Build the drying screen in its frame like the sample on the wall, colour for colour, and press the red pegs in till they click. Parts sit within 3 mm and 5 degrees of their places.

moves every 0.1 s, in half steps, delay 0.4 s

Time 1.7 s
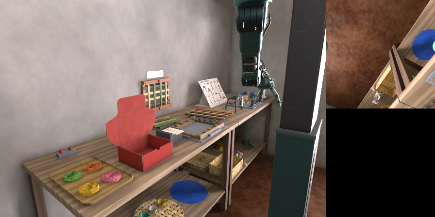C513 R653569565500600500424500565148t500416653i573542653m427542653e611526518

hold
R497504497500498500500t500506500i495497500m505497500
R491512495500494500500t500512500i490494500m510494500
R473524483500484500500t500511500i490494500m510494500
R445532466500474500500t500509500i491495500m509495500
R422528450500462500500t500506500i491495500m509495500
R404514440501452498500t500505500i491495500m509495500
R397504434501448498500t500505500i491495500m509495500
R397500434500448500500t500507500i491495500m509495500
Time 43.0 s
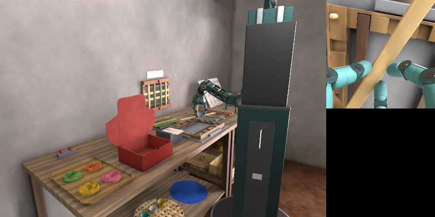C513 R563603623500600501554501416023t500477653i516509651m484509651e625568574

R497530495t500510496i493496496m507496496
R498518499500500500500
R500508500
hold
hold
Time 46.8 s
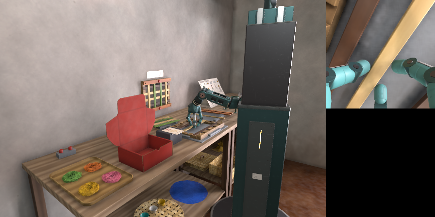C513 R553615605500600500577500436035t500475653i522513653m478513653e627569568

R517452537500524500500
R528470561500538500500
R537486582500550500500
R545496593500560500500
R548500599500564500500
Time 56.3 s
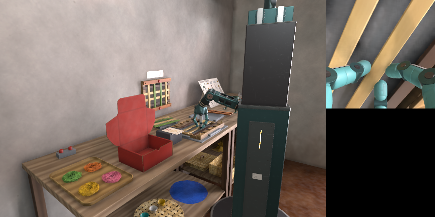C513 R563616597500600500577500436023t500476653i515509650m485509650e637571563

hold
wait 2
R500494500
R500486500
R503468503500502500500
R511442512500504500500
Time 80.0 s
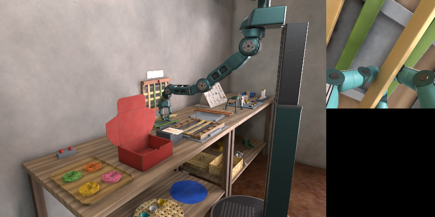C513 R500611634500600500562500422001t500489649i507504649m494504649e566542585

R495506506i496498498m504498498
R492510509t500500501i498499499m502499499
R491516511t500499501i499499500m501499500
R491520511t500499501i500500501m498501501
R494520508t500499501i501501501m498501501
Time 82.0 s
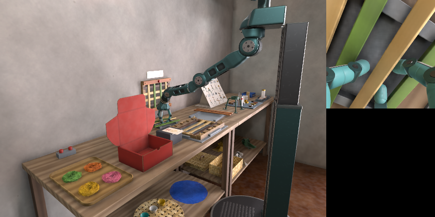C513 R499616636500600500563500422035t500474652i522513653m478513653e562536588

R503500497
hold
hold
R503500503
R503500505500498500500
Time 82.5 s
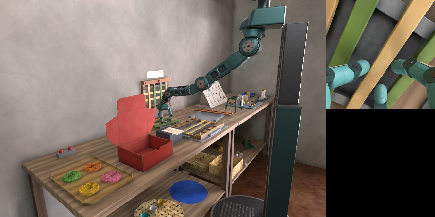C513 R500616634500600500563500422035t500474652i522513653m478513653e564540586

hold
R500500503
hold
Rt500506500i495497500m505497500
Rt500511500i490494500m510494500
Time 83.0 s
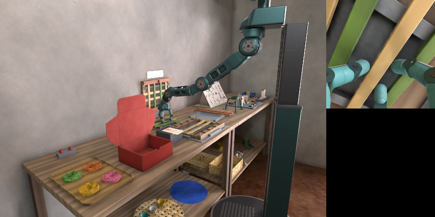C513 R501616635500600500563500423035t500474652i522513653m478513653e565540586

Rt500503499i496498498m504498498
Rt500505497i493496496m507496496
Rt500508495i490494494m509495494
Ri492495496m507495496
Rt500511496
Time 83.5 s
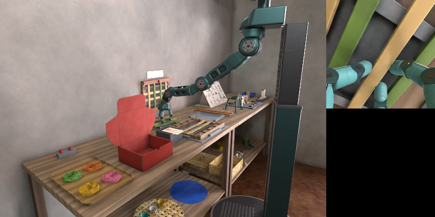C513 R501616635500600500563500423026t500478654i518510654m482511653e565540586

Rt500510496i496497498m504497498
Ri496496498m504496499
Ri496496498m503496499
Ri496496498m503496498
R500496500i497495498m503495498
R500490500i497495498m503495498
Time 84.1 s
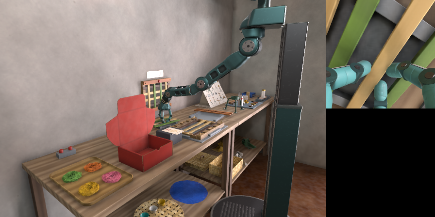C513 R501616635500600500563500423022t500477652i515508651m485509650e564540586

R501482498i497495498m503495498
R501476498i497494498m502495498
R501476498i498494498m502494498
R500478500t500511496i498494498m502494498
R500486500i498494498m502494498
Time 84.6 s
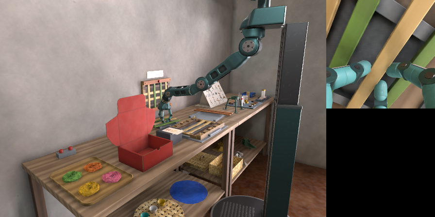C513 R501615635500600500563500423022t500477652i515509651m485509651e565540586

Ri498494498m501494498
Ri498494498m501494498
R500500500t500511495i499494498m501494498
Ri499494498m501494499
R503496500500502500500i499493498m501494499
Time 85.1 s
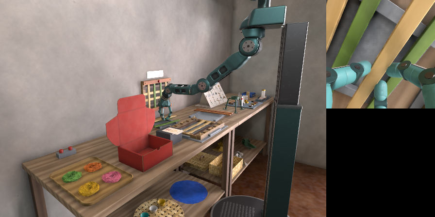C513 R501609635500600500563500423022t500477653i515509651m485509651e566542585

R511488499500506500500i499493499m501494499
R533482494500518500500i499493499m501493499
R567478487498536499500i499493499m501493499
R598482481497552497500i499493498m501493498
R616490478494562498500i499493498m501493498
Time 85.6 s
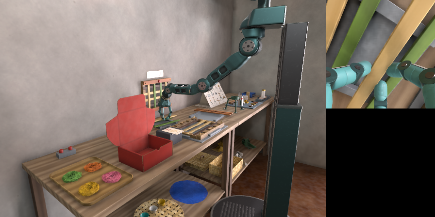C513 R501609635500600500563500422022t500477652i515509651m485509651e566542585

R624498477494568498500i499493498m501493498
R627502477494572498500i499493498m501493498
R628502476494572498500i499493498m501493498
R630502477494570498500i499493498m501493498
R629500478493570499500i499493498m501494498
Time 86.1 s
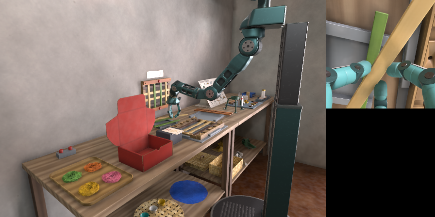C513 R520605631500600498531498405022t500477652i515509651m485509651e579556578

R624500477493568499500i499493498m501494498
R609500480494560501500i499493499m501494499
R582502484496546499500i499493499m501494499
R552506490497528497500i499493499m501494499
R524512496498512499500i499493498m501493498
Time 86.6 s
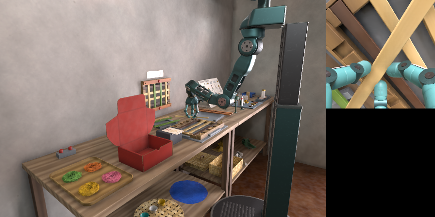C513 R554605625496600493467492406022t500477652i515509651m485509651e597566570

R507516501i499493498m501493498
R500516500i499493498m501493498
R500512500i499493498m501494498
R500506500501500498500i499493498m501494498
Ri499493498m501494499
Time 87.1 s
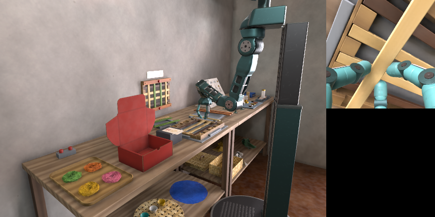C513 R573606622493599492437489423022t500477652i515509651m485509651e607569566

Ri499493498m501494499
Ri499493498m501494499
R500500500498500499500i499493498m501493498
R501500498497500497500i499493498m501493498
R501504498498502496500i499493498m501493498
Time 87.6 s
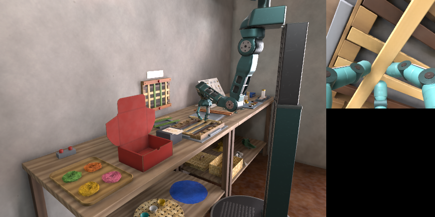C513 R573609622494599492436490424022t500477652i515509651m485509651e607570565

R501508498498502496500i499493498m501494498
R501510498497500497500i499493498m501494498
R501512498i499493499m501494499
R500510500498500499500i499493499m501494499
R499506502i499493498m501494499
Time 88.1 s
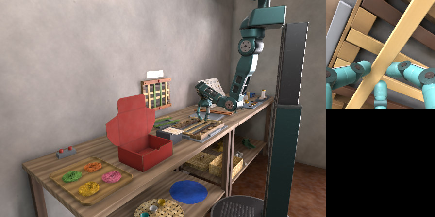C513 R574609621496600491435490424022t500477652i515509651m485509651e606569566

R496504502i499493498m501493498
R495502503i499493498m501493498
R497502503502500501500i499493498m501493498
R500504500503500503500i499493498m501494498
R501506498505500504500i499493498m501494498
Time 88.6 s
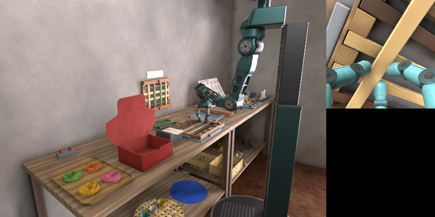C513 R574612621497599489435490424022t500477652i515509651m485509651e606569566

Ri499493499m501494499
R500502500500500503500i499493498m501494499
Ri499493498m501494499
Ri499493498m501493498
Ri499493498m501493498
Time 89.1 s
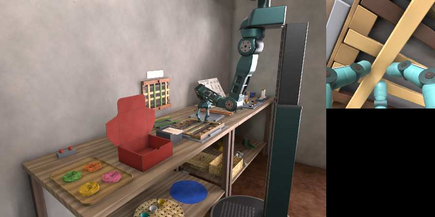C513 R573613622495600492436490424022t500477652i515509651m485509650e607570565

Rt500510496i498495499m501495499
Rt500504499i500498500m500498500
Rt500499500i501500500m499500500
Rt500499500m499501500
Rt500499500i502501500m498501500
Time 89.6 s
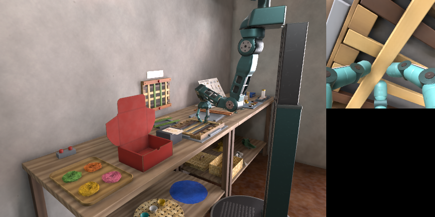C513 R573613622494599491436490424022t500477652i515509651m485509651e607570565

Rt500499499i502501500m498501500
hold
hold
Rt500501500i503502500m497502500
Ri504502501m497502501
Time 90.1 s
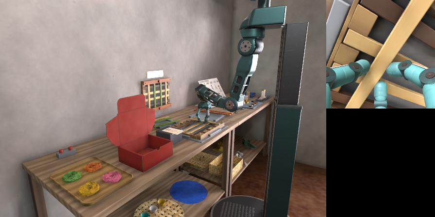C513 R573613622494599491436490424026t500474653i517510651m483510651e607570565

Rm497502501
Rm498501501
hold
R500492500
R500480500
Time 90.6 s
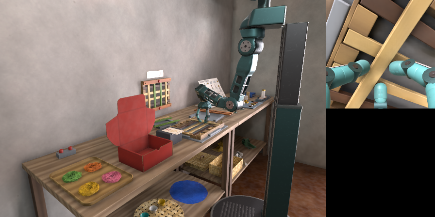C513 R573613622494599491436490424031t500475652i520512652m480512651e607570565

R490452502501494498500
R477424507501488498500
R445406517503474500500
R412400526503458500500i501501500
R389406531504446498500
R380416534504442498500
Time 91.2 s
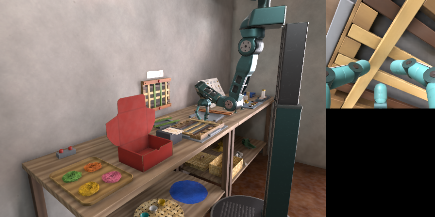C513 R571603622495600492439491421032t500475652i521512652m479512652e604568568

R374442534503440500500
R374470534503438500500
R376490535504438501500
R374498537505438504500
R373502536505438504500
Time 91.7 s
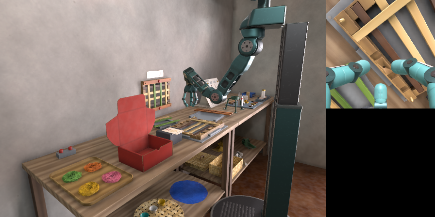C513 R546581629499600494476494403033t500475652i522513652m479512652e587559579

R373502536506440505500
R384502532505444507500
R399502529503452505500
R431504521502466504500
R464502512502482504500
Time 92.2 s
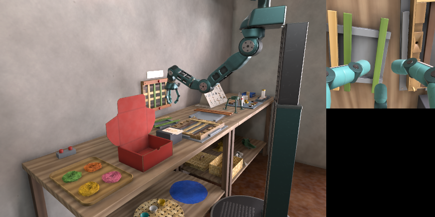C513 R508579640503600498539497408033t500475652i522513652m479512652e565539588

R488504506
hold
R500502500500500503500
hold
hold
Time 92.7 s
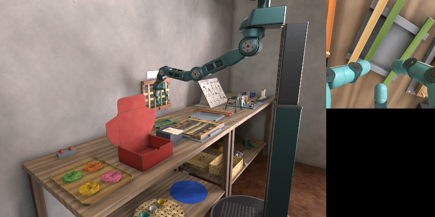C513 R492579644501600500562499422033t500475652i522513652m479512652e557524593

hold
R501506498
R501520498e500518500
R500536500e499532502
R500548500e499540502
R499544502e499538502
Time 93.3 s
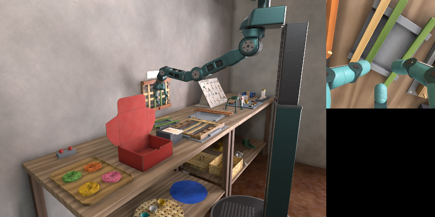C513 R492579644500600500562500422033t500475652i522513652m479512652e557525593

R500542500e500538500
R500536500e499536502
R500536500e499536502
R500536500e499538502
R500538500e500540500
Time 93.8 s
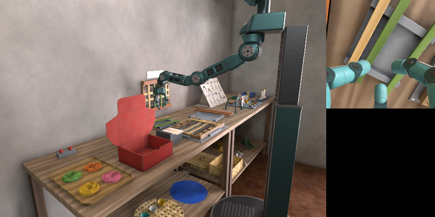C513 R492590644500600500562500422033t500475652i522513652m479512652e558535593

R500536500e500540500
R500538500e500540500
R500532500e500540500
R500520500e499532502
hold
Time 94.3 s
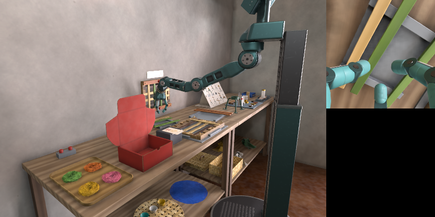C513 R492599644500600500562500422033t500475652i522513652m479512652e558543593

hold
hold
hold
hold
R501512498
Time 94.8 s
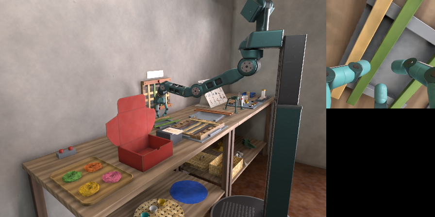C513 R492605644500600500562500422033t500475652i522513652m479512652e557551593

R501522498
R501530498498500499500
R500534500
R500532500
R500528500
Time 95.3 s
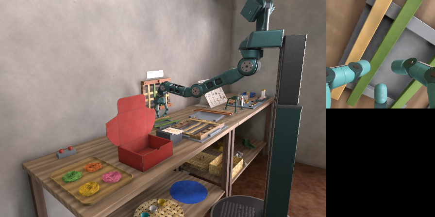C513 R492607644500600500562500422033t500475652i522513652m479512652e558551593

R500520500
R500514500
hold
hold
hold
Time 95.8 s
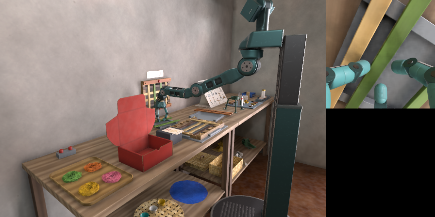C513 R492615644500600500562499422033t500475652i522513652m479512652e557550593

Rt500505500i496498500m504498500
Rt500510500i491495500m508495500
Rt500502499i497498499m503498499
Rt500504498i495497497m506497497
Rt500507495i492495494m509495494
Ri493496496m507496496
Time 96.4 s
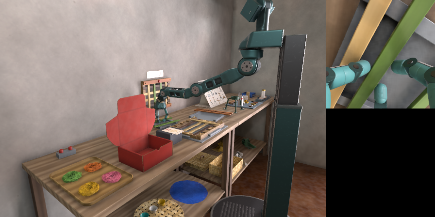C513 R492616644500600500562500422032t500476652i522513652m479512652e557550593

Rt500510496i494496498m507496497
Rt500511496i496497499m505496498
R500496500i496497499m504496498
R500490500t500510496i496496498m504496498
R500482500i496496498m504496498
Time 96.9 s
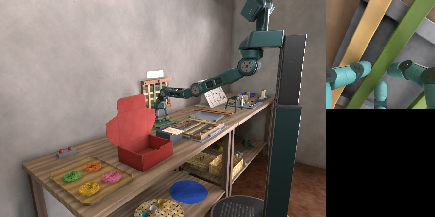C513 R492616644500600500562500422023t500477652i516509650m485509650e557550593

R501476498i497496498m504495498
R501474498i497496498m504495498
R500480500i497495498m503495498
R500486500500498500500i497495498m503494498
Ri498495498m503494498
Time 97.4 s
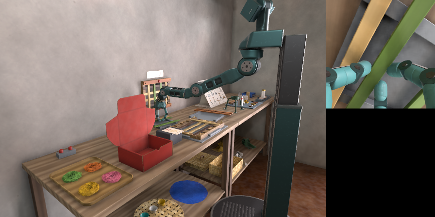C513 R492613644500600500562500422022t500477652i516509650m485509650e557551593

Ri498495498m503494498
Ri498494498m503494498
Ri498494499m502494498
R499496502i498494499m502494498
R500488500i499494499m502493498e500486500
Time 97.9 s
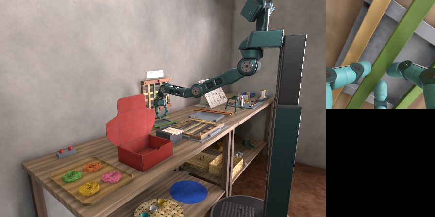C513 R492610644500600500563500422022t500477652i516509650m485509651e558552593

R500476500i499494498m502493498e500474500
R500464500i499494498m502493498e500464500
R500454500t500511496i499494498m501493498e500460500
R500448500i499494499m501493499e500460500
R501454498i499494499m501493499e500462500
